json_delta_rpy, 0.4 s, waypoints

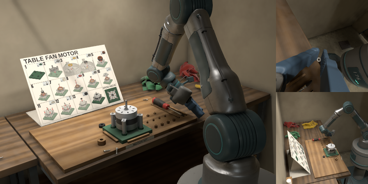R 400 -246 40, -55 -46 -70, -73 67 13, 10. Base. Camera -441 611 579, 78 -51 -35, -56 -83 -2

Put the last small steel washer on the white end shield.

{"arm": {"position": {"x": 6.6, "y": 86.2, "z": 49.9}, "rotation": {"roll": 5.1, "pitch": -1.1, "yaw": -25.0}, "grip": 0.09}, "base": {"forward": -0.1, "left": -0.1, "turn_left": 0.0}}
